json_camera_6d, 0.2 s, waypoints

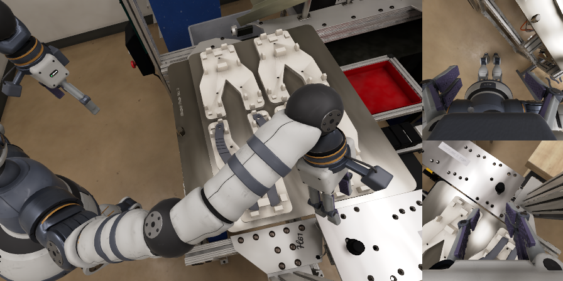R 238 114 430, 46 66 59, -68 69 -24, 52. L -333 -99 575, 15 46 88, 82 43 -36, 120. Camera 603, -15 -46 -88
{"right": {"position": [0.238, 0.114, 0.430], "rotation": [0.570, 0.293, -0.768, -0.682, 0.689, -0.243], "gripper": 0.052}, "left": {"position": [-0.333, -0.099, 0.575], "rotation": [0.548, -0.777, 0.311, 0.823, 0.435, -0.365], "gripper": 0.120}}

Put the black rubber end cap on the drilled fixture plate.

{"done": true}
